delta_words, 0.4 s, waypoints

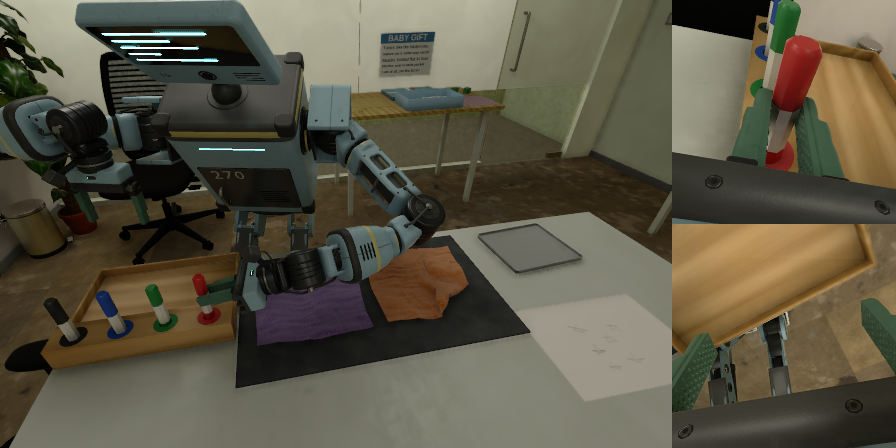R -490 391 634, -1 100 0, -100 -1 8, 110. L -269 488 487, -97 23 -10, -10 0 99, 19. Base. Camera 1351, -1 55 83, 100 2 0

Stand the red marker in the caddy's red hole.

R right 0 L down 4 tipaway 0 close 4 B500500500
